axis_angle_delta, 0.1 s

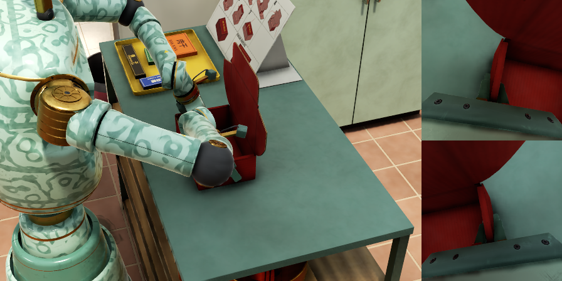R 478 -126 28, 47 -1 -88, -1 -100 0, 9. L 476 105 26, 44 -1 -90, -2 -100 0, 9. Base. Camera 42 -1409 1228, 22 75 -63, 96 -29 -2

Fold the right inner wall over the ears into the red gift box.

right position: 0.2 -0.2 -1.3; rotation: 0.50 0.35 0.79 0.7; gripper: 0.8
left position: 0.1 0.2 -0.6; rotation: -0.73 -0.68 -0.07 0.5; gripper: 0.0
base: 0.0 0.0 0.0
